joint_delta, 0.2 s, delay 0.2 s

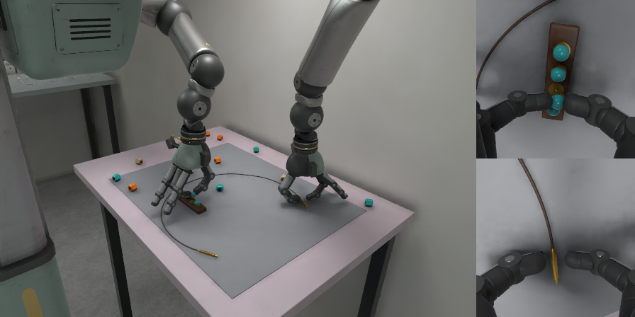R joints 91 23 -141 93 -40 -6 -172, 500 -209 4, 6 -4 -100, 87 -48 7, 15, tips 0 -17 129, 23 102 129, 0 15 130, -23 102 129. L joints 70 0 -114 105 -71 -21 17, 269 -38 29, -8 0 -100, 100 4 -8, 8, tips 0 16 129, 23 -89 140, 0 -10 130, -23 -85 143. Torso joints 891. Base. Camera -137 -668 487, 60 67 -43, 75 -66 2

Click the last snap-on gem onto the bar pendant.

R500500500500500500500499t500500500i500500499m500500500r500500500 L487498490484513491486492t500495497i500500500m500508496r500500500 B500500500
